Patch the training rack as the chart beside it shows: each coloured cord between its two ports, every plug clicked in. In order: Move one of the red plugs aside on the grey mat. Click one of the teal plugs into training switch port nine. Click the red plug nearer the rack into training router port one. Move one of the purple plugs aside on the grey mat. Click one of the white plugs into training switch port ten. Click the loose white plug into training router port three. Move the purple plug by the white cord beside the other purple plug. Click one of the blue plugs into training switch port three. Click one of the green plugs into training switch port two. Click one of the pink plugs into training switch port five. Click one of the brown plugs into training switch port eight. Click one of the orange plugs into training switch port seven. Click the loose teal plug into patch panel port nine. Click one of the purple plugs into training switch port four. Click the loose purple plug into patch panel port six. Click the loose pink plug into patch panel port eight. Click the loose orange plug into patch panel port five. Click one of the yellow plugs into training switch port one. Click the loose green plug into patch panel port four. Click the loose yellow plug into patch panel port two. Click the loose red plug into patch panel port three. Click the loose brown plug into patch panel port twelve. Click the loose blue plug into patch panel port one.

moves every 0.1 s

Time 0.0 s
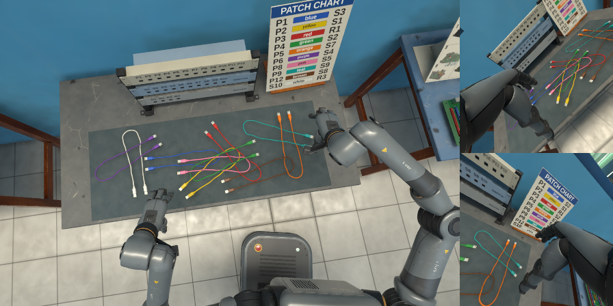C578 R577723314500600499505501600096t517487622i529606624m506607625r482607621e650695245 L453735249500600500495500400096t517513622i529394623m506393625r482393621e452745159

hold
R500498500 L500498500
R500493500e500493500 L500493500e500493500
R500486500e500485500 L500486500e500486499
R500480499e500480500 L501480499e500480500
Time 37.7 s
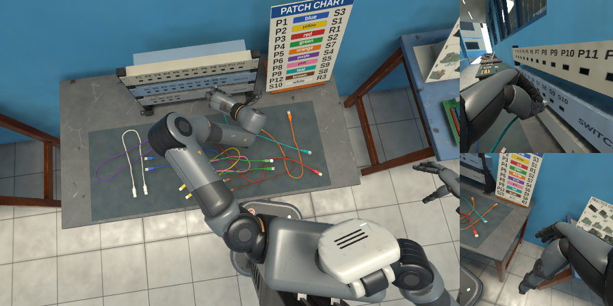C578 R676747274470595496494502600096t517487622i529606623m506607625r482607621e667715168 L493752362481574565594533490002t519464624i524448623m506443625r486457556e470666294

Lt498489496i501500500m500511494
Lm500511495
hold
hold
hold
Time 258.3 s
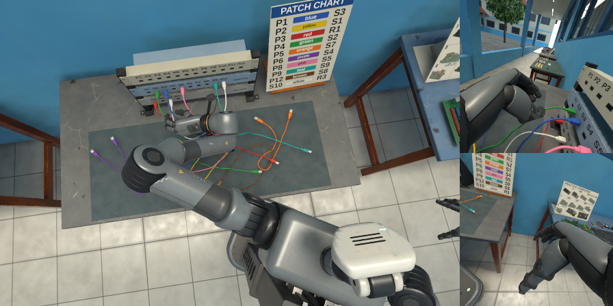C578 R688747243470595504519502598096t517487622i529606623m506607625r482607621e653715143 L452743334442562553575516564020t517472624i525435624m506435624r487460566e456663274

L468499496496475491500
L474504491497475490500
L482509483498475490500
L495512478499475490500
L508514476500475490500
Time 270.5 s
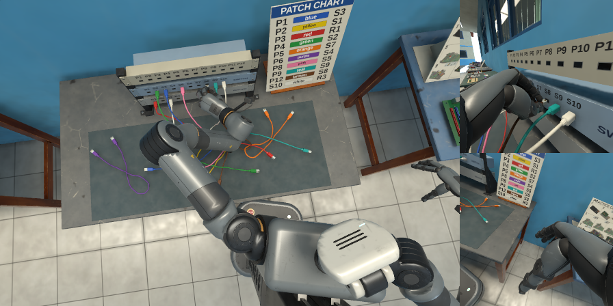C578 R675747276470595496492502600096t517487622i529606623m506607625r482607621e668715169 L485753363482567572589542483003t518463623i524446623m506441625r486457556e464670290

hold
hold
L500500501500499500500
L500499502
L500499502
L500500503
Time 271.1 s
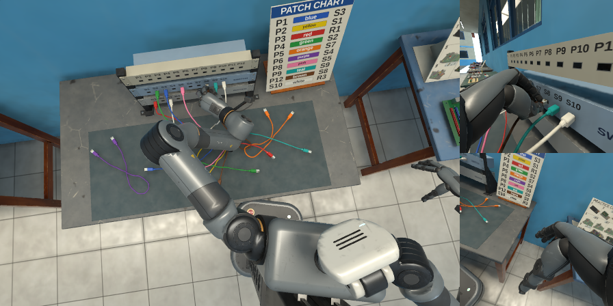C578 R675747276470595496492502600096t517487622i529606623m506607625r482607621e668715169 L485753363481567572589543483003t518463623i524446623m506441625r486457556e464670291

L500500503
L499500503
L499500505
L499500506
L499501507t499490496i500503499m500510495
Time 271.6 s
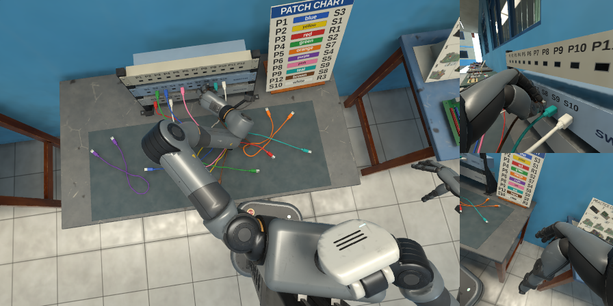C578 R675747275470595496492502600096t517487622i529606623m506607625r482607621e668715169 L485753365481567572589543483004t517463623i524446623m506441625r486457556e465670291

L499501507t500488496i500504499
L499501506t500486495m500511495
Lt501485495i500504499
L500502504i500504498
hold
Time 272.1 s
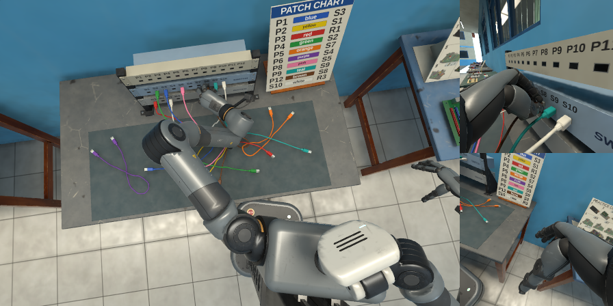C578 R675747275470595496492502600096t517487622i529606623m506607625r482607621e668715169 L485753366481567572589543484003t517464623i524447623m506442624r486457556e465670292

L500502504500500500500
hold
Lt500489496i500503499m500508496
Lt500496499i500501500m500503499
Lt500501500i500499500m500499500
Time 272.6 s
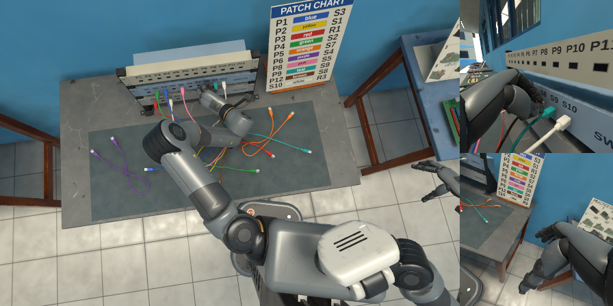C578 R675747275470595496492502600096t517487622i529606623m506607625r482607621e668715169 L485753366481566572589543484004t517464623i524447623m506441624r486457556e466670292

Lt500501500i500498500
Lt500502500i500497500m500498500
Lt500502500i500497500m500498500
Lt500506500i501493501m500495500r500501502
Lt500507500i501493501m500495500r500501505
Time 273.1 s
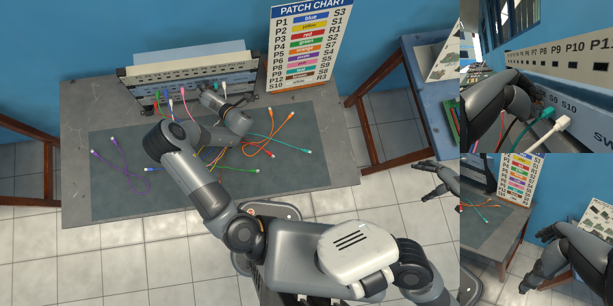C578 R675747275470595496492502600096t517487622i529606623m506607625r482607621e668715169 L485754367481567572589543484011t517466623i524443623m506436625r487458557e466671292

Lt500508501i501492502m500497500r500501505
Lt501508501i501492502r500501505
Lt501508501i501491502r500501505
L501500502t501508501i501490502r500501504
L501500502i501490502r500501503
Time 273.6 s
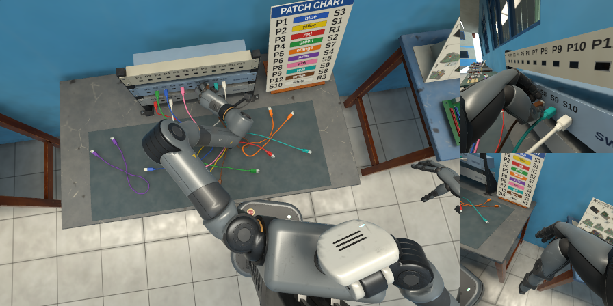C578 R674747275470595496492502600096t517487622i529606623m506607625r482607621e668715169 L484754366481567572589543484018t517471623i525439623m506434625r487459565e465671292

L501499501t501507502i501490502
L502500499502499500500i501490502
L502503495510498495500i501491502
L502506490519496490500t501504501
L502509487523496488500i500501500
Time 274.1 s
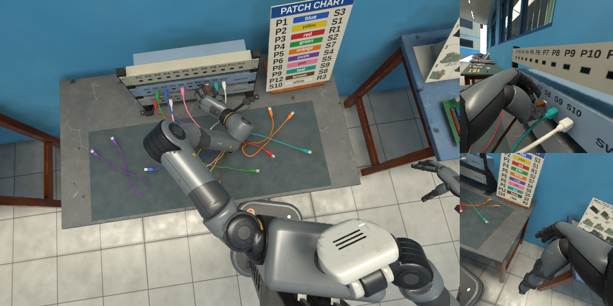C578 R674747276470595496492502600096t517487622i529606623m506607625r482607621e668715169 L485754364483554583593537495026t518473624i526428626m506434625r487460566e465674293

L503509486523496489500i500505499e496529503
L502506490516497492500t499502500i499506499e495524500
L501503495508498496500
Lt498501500
L501501499501500500500t498500500
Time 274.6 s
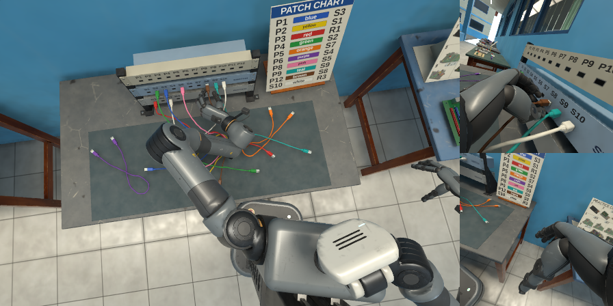C578 R675747275470595496493502600096t517487622i529606623m506607625r482607621e667715169 L485756361484538591596527506023t517474624i525435625m506434625r487460566e464683293

hold
Lt499500500
Lt499496500i500503500m500503500
L501500498t500493499i500505500m500505500
L502499496t500493499i500505500m500505500
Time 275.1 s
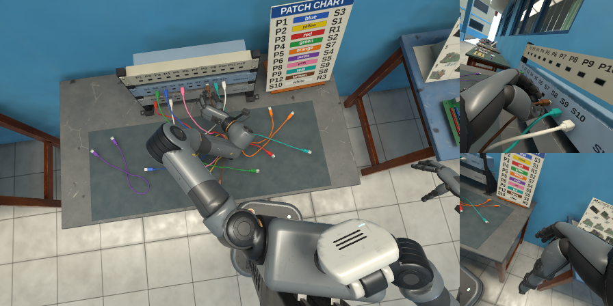C578 R675747275470595496492502600096t517487622i529606623m506607625r482607621e667715169 L486756360484538591596527506016t517469624i525437625m506437625r487460566e464683293

L501499497500501500500t500494500i500505500m500505500
L500500499t500496500i500505500m500505500
Lt500496500i499505500m500505500
Lt500495500i499506500m500505500
Li500503500m500505500
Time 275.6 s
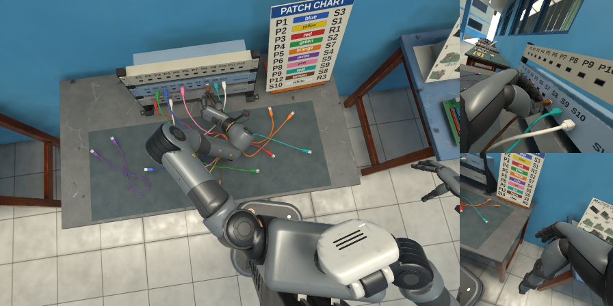C578 R675747275470595496492502600096t517487622i529606623m506607625r482607621e668715169 L486756359485538591596527505001t517462624i524444626m506446625r487460566e464683293

L500500501t500495500i500500499m500505500
L499500502t500493500m500506500
L499500503t501493499
L499500504t501490497i500505499m500505498
L499500506t502490496i499507499m500505497r500500499
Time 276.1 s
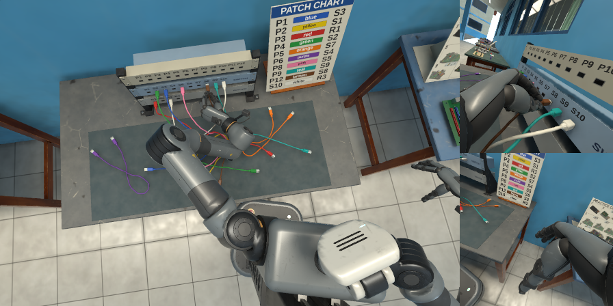C578 R675747275470595496492502600096t517487622i529606623m506607625r482607621e668715169 L486756360485538591596527505000t516459624i524445625m506449626r487460566e464683293

L498501508r500500498
L498501511
L498502514
L498503517
R500501503 L500503518r500499499
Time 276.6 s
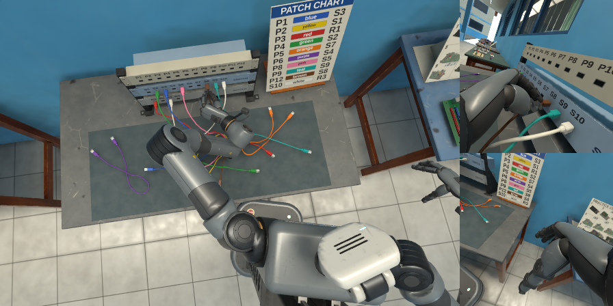C578 R675747275470595496492501600096t517487622i529606623m506607625r482607621e668715169 L485756361484537591596527506000t515460624i524447625m506450625r487460564e464683293

L501504516
L502504516
L503504516
L501504513
R500501505 L499503510
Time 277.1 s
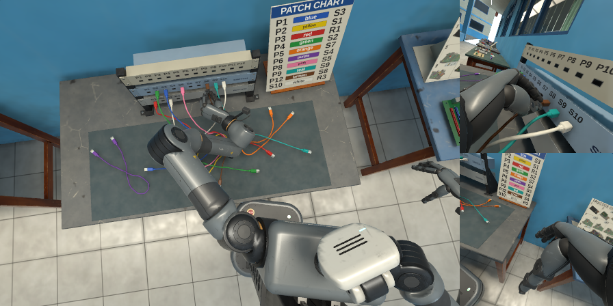C578 R675747274470595496492501600096t517487622i529606623m506607625r482607621e667715169 L486755361484537591596527506000t515459624i524447625m506450625r487459564e465683294

L499503509
L499503508
R499501504
L499503508
R499500504
hold
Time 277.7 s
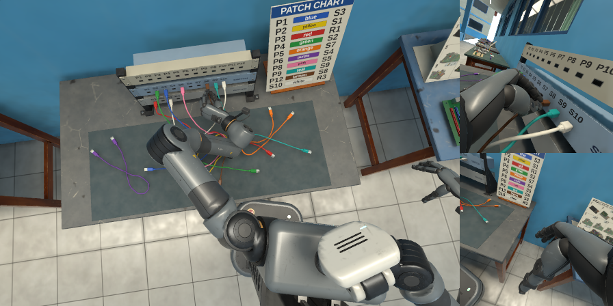C578 R675747275470595496493502600096t517487622i529606623m506607625r482607621e667715169 L486755361484537591596527505000t515459624i524447625m506450625r487459564e464683294

Li500503499
Lt502496499i500500499m500499499r500500501
L500502508t502505500i501492501m500491500r500501502
L500502507t502511500i501488501m500486500r500501503
L499501504t501512500i501489501m500485501
L500498497i501488501m500489501
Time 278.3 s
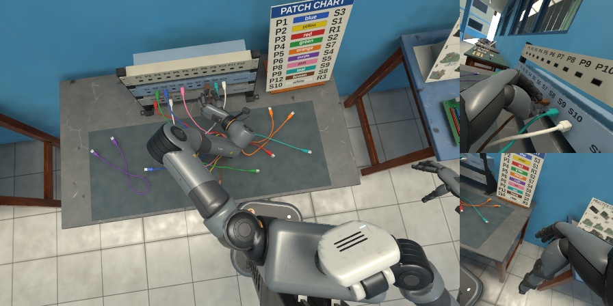C578 R675747275470595496493502600096t517487622i529606623m506607625r482607621e667715169 L486755362485537591596527505012t517468624i525442624m506438625r487460566e464683294

L501494488499500500500i501489501m500497500
L504487473498500500500i500496500
L507480461497500500500i500501500
L514476463495500500500i500503500
L523477473494500500500
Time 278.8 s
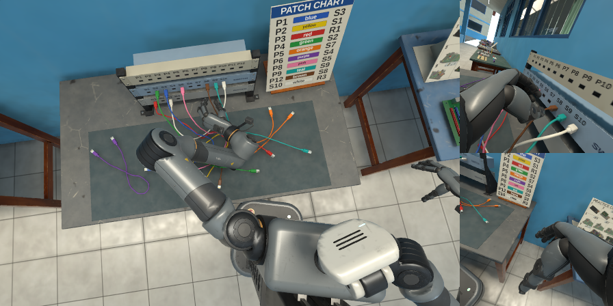C578 R675747275470595496492502600096t517487622i529606623m506607625r482607621e667715169 L488749349485541590596527504022t517472624i525433625m506434625r487460567e459678288

L534484496494500501500
L542492517494500501500
L545496528494500500500
L544498529494500500500t500499500e539495527
L545502526494500500500e548487527
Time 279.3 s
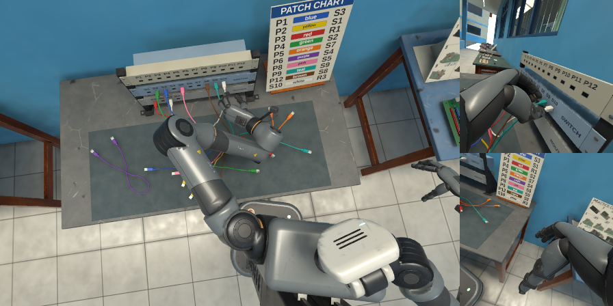C578 R675747276470595496492502600096t517487622i529606623m506607625r482607621e667715169 L510743354484552584596528500021t517472624i525435625m506435625r487460567e472676298

L546505522494501500500e556485524
L547513512494501500500e557485519
L546520502494501500500e559489514
L541526491493500500500e553499510
L537529483493500500500e550504506
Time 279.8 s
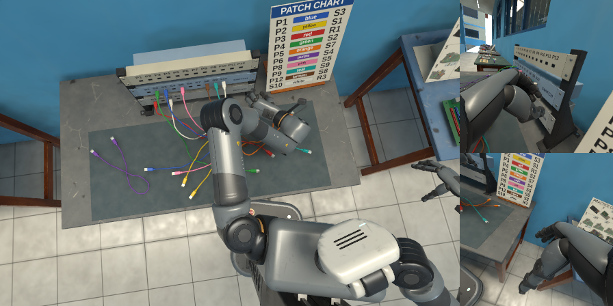C578 R675747275470595496493502600096t517487622i529606623m506607625r482607621e667715169 L532751359484560579596529497020t517471624i525435625m506435625r487460567e503672308

L533531478494501500500e542511504
L532532477494501500500e540514501
L531535479493500500500e536521500
L529537484493500500500e530528499
L523541494494500500500
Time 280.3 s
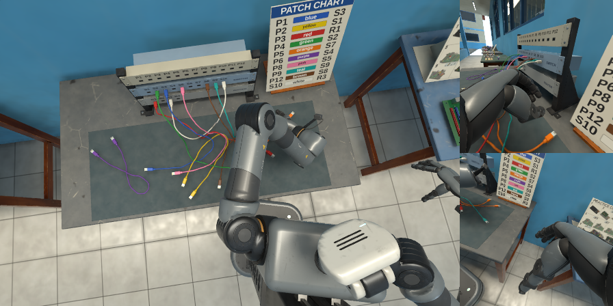C578 R675747275470595496492502600096t517487622i529606623m506607625r482607621e667714169 L551771347484569571595529493020t517471624i525435625m506435625r487460567e524681309

L516542504494501500500
L507535511496501500500
L501526513498501500500e502522498
L498516510e498515499
L498507505e498507500
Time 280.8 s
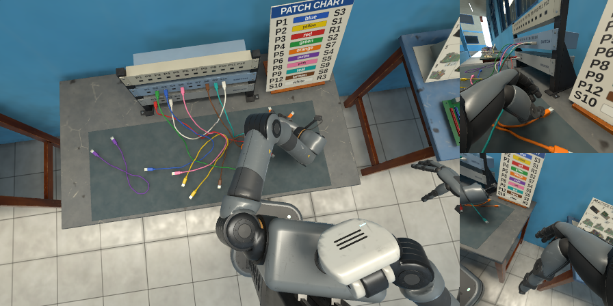C578 R675747276470595496492502600096t517487622i529606623m506607625r482607621e667714169 L555788351484573566595529491020t517471624i525435625m506435625r487460567e529696308

L499502502e497503501
Le499500500
hold
hold
hold
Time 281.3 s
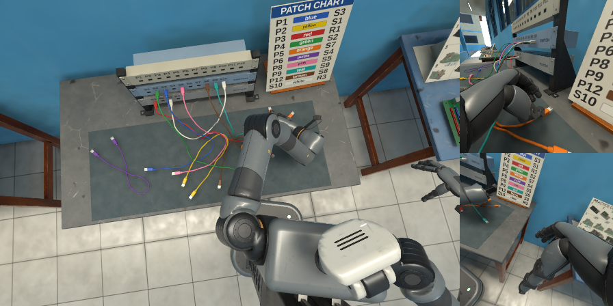C578 R675747275470595496492502600096t517487622i529606623m506607625r482607621e667714169 L555789352484573566595529491020t517471624i525435625m506435625r487460567e529696308

R500500500
L499502503
L497506508499500500500
L495511512499501500500
L494517514499503500500e495512499
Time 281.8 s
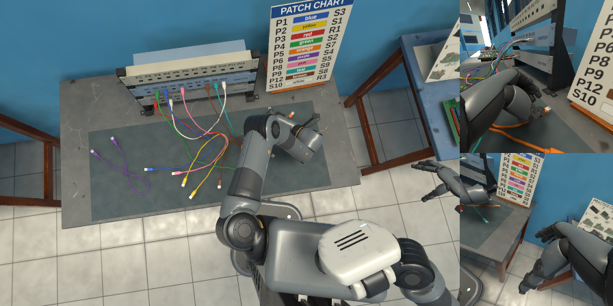C578 R675747275470595496492502600096t517487622i529606623m506607625r482607621e667714169 L554791355485574566595529490020t517471624i525435625m506435625r487460567e529698308

L495520512e491521499
L497518507499501499500e492519498
L498514503e497515498
L499509501e501508498
L500505499
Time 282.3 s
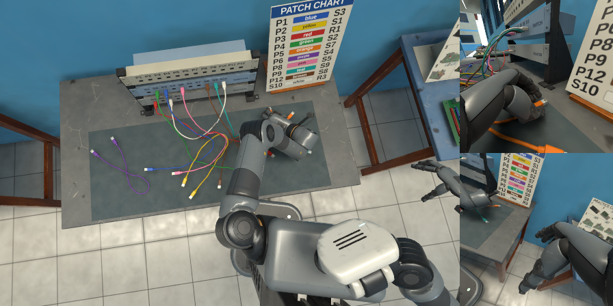C578 R675747275470595496492502600096t517487622i529606623m506607625r482607621e667715169 L553799358487575565595528487019t518470624i525435625m506435625r487460567e526707307

Lt499501500
Lt499502500
hold
Lt498503500
L499502500t499497500i500505500m500505500
hold
